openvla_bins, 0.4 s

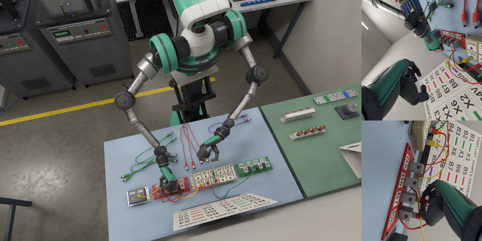R -82 387 1054, -34 94 3, 89 33 -32, 1, tips 13 36 105, 18 58 108, 7 45 63, -10 43 56, -22 42 50. L 136 208 955, -3 95 -32, 100 1 -5, 15, tips 17 -26 106, 18 -67 107, 6 -43 74, -10 -40 66, -21 -39 60. Base. Camera 2021, -3 -47 -88

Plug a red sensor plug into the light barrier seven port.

128 125 130 128 128 128 0 128 128 128 128 128 128 128 128 128 128 128 128 128 128 128 128 128 128 128 128 128 40 128 128 128 128 128 128 128 128 128 128 128 128 128 128 128 128 128 128
